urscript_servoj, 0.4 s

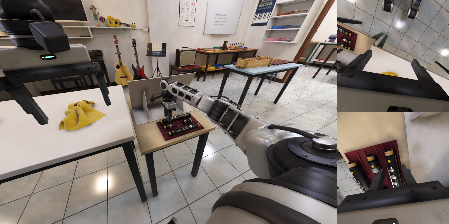R joints 62 43 -49 62 62 -98 114, 545 -379 49, 0 0 -100, 97 -25 0, 46. L joints 123 8 -93 79 122 -98 72, 403 -20 326, 0 0 -100, 0 100 0, 110. Torso joints 190. Base. Camera 110 -53 461, 66 -50 -57, -60 -80 0
servoj([1.0846, 0.7430, -0.8582, 1.0815, 1.0850, -1.7067, 1.9955]) # right
rq_move(149) # right
servoj([2.1478, 0.1423, -1.6231, 1.3779, 2.1278, -1.7072, 1.2595]) # left
rq_move(0) # left
set_torso([0.190])
set_base([0.000, 0.000, 0.0000])

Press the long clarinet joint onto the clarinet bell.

servoj([1.0558, 0.7293, -0.8628, 1.0574, 1.0708, -1.6674, 1.9826]) # right
